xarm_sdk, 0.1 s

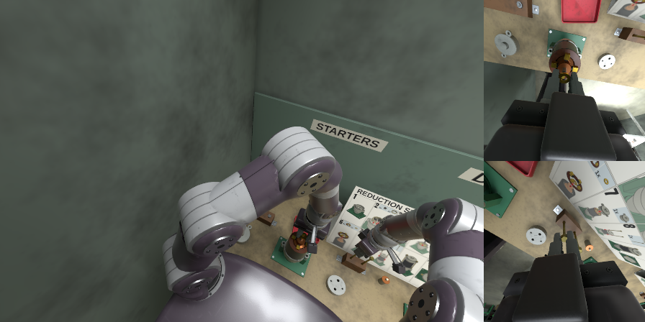R 427 -245 142, 1 0 -100, 82 -57 1, 12. L 337 -30 244, 0 1 -100, -1 -100 -1, 22. Base. Camera 11 36 930, 57 32 -75, 48 -88 0
right.set_servo_cartesian([427.1, -245.1, 142.0, 179.7, -0.3, 55.4])
right.set_gripper_position(109)
left.set_servo_cartesian([337.1, -29.5, 244.1, -179.5, 0.1, -0.5])
left.set_gripper_position(201)
base.move(0.0, 0.0, 0.0)

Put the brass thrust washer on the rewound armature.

right.set_servo_cartesian([427.2, -245.0, 142.0, 179.6, -0.3, 55.4])
right.set_gripper_position(2)
left.set_servo_cartesian([337.4, -29.6, 240.6, -179.6, 0.1, -0.5])
left.set_gripper_position(0)
base.move(0.1, 0.0, 0.0)
